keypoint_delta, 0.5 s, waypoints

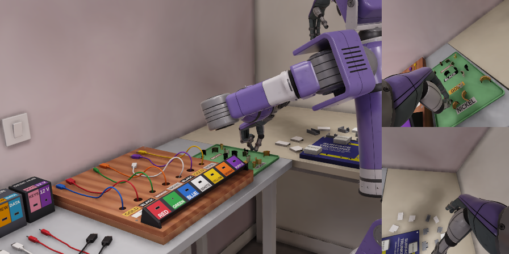R 520 207 1940, 9 88 -47, -22 47 85, 96, tips 15 -12 123, 21 106 124, 4 106 125, -13 107 122. L 198 567 1567, 4 100 -3, 80 -5 -60, 0, tips 16 -38 123, 17 -53 123, 6 -43 73, -10 -40 65. Base. Camera 645, -1 29 96, 100 5 0

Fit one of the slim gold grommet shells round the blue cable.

R500501500500498500501500499 L500524500504500497496500503t499505502i499492502m500500501r500500501 B500500500
